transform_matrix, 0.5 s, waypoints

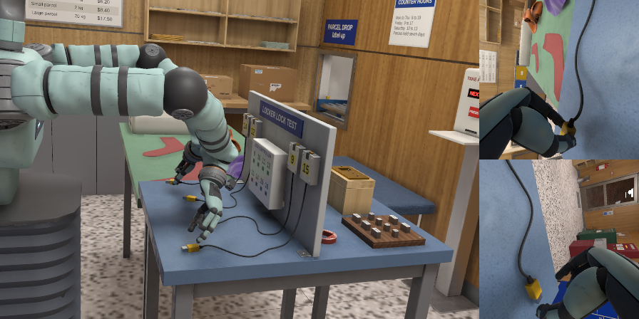R 424 -201 903, -52 -7 -85, 13 -99 0, 27, tips 13 12 104, 13 66 106, 5 36 62. L 443 193 893, -52 10 -85, -19 -98 0, 4, tips 12 -25 105, 13 -48 106, 5 -37 60. Base. Camera 209 -1124 1338, 30 92 -27, 95 -29 8
right matrix: 0.841 0.132 -0.525 0.424 0.112 -0.991 -0.070 -0.201 -0.529 0.000 -0.848 0.903; gripper: 0.027; thumb: 0.013 0.012 0.104; index: 0.013 0.066 0.106; middle: 0.005 0.036 0.062
left matrix: 0.831 -0.189 -0.524 0.443 -0.161 -0.982 0.099 0.193 -0.533 0.002 -0.846 0.893; gripper: 0.004; thumb: 0.012 -0.025 0.105; index: 0.013 -0.048 0.106; middle: 0.005 -0.037 0.060
base: 0.000 0.000 0.000

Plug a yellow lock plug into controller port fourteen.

right matrix: 0.841 0.132 -0.524 0.423 0.113 -0.991 -0.069 -0.201 -0.529 -0.001 -0.849 0.903; thumb: 0.013 0.011 0.104; index: 0.013 0.067 0.106; middle: 0.006 0.036 0.063
left matrix: 0.623 -0.676 -0.394 0.457 -0.574 -0.737 0.357 0.167 -0.532 0.004 -0.847 0.958; gripper: 0.000; thumb: 0.014 -0.039 0.100; index: 0.015 -0.036 0.101; middle: 0.005 -0.037 0.055
